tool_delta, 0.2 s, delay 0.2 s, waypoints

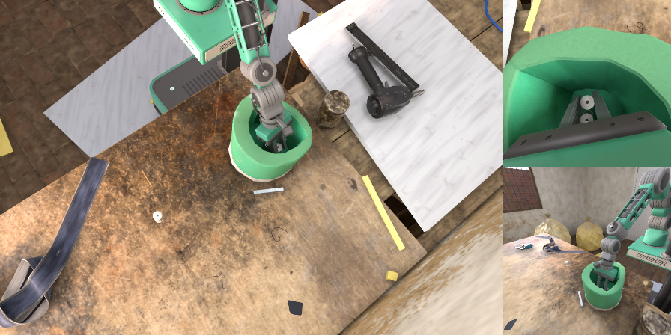R 190 1240 501, 25 94 -23, -67 0 -74, 27. Camera 1323, 8 94 33, 100 -8 0

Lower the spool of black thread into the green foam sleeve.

R494500517500500500494
